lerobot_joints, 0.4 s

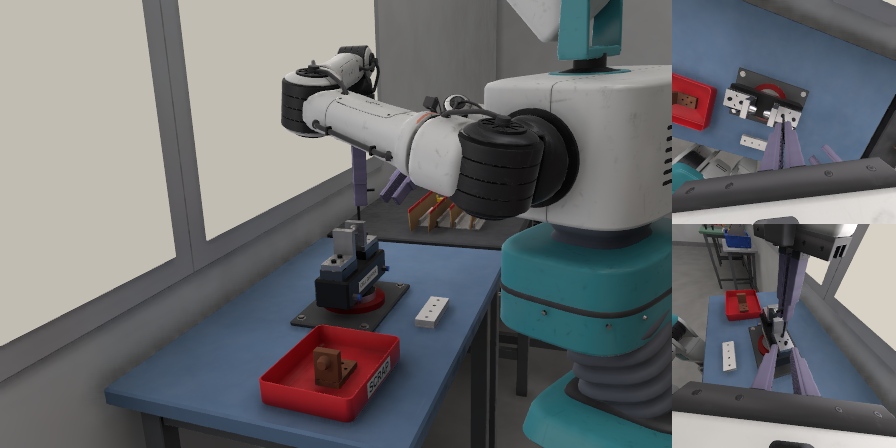R joints 67 44 -56 82 -63 74 -59, 531 -99 1050, 0 82 -58, 100 -1 0, 24. L joints 102 4 -88 63 -81 97 111, 525 -2 1065, 1 0 -100, 78 -62 1, 4. Torso joints 392. Base. Camera -344 812 1355, 73 -63 -27, -66 -75 -6
{"right_j1.pos": 66.9, "right_j2.pos": 44.0, "right_j3.pos": -56.5, "right_j4.pos": 82.4, "right_j5.pos": -62.7, "right_j6.pos": 74.1, "right_j7.pos": -59.2, "right_grip.pos": 18, "left_j1.pos": 101.7, "left_j2.pos": 4.2, "left_j3.pos": -88.1, "left_j4.pos": 62.5, "left_j5.pos": -81.2, "left_j6.pos": 97.4, "left_j7.pos": 110.7, "left_grip.pos": 3, "t1.pos": 392.0, "forward.pos": 0.0, "left.pos": 0.0, "turn_left.pos": 0.0}

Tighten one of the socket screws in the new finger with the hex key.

{"right_j1.pos": 66.9, "right_j2.pos": 44.0, "right_j3.pos": -56.5, "right_j4.pos": 82.4, "right_j5.pos": -62.7, "right_j6.pos": 74.1, "right_j7.pos": -59.2, "right_grip.pos": 18, "left_j1.pos": 101.7, "left_j2.pos": 3.9, "left_j3.pos": -89.2, "left_j4.pos": 61.9, "left_j5.pos": -80.3, "left_j6.pos": 96.9, "left_j7.pos": 134.1, "left_grip.pos": 0, "t1.pos": 392.0, "forward.pos": 0.0, "left.pos": 0.0, "turn_left.pos": 0.0}
